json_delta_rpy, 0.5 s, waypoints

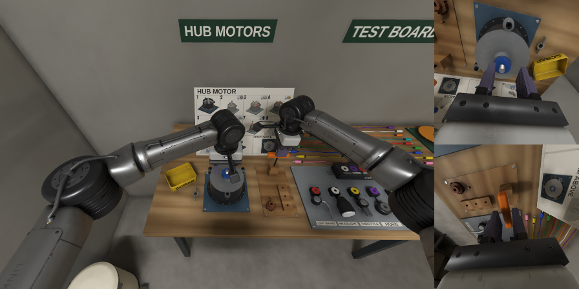R 660 -231 151, 0 0 -100, 100 -1 0, 22. L 579 -26 154, 0 0 -100, 1 100 0, 41. Base. Head 0 46. Camera 241 0 613, 70 0 -72, 0 -100 0

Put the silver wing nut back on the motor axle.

{"right": {"position": {"x": -25.6, "y": -45.8, "z": 37.0}, "rotation": {"roll": 0.0, "pitch": 0.2, "yaw": 12.5}}, "left": {"position": {"x": -14.6, "y": 88.9, "z": -37.4}, "rotation": {"roll": 0.0, "pitch": 0.1, "yaw": 0.0}}}
